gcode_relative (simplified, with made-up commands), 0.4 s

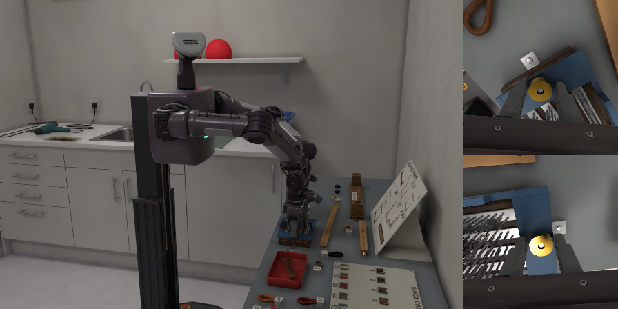R 474 9 53, -1 0 -100, -4 -100 0, 37. L 473 172 53, 0 0 -100, 80 -60 0, 37. Base. Camera 662 -1529 768, -26 93 -25, 96 27 -2

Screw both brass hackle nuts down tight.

T1 G91 G1 X0.3 Y0.1 Z-0.3 A0.2 B-0.1 C44.8 S36.6
T2 G91 G1 X0.0 Y-0.2 Z0.6 A0.0 B0.0 C43.6 S37.2
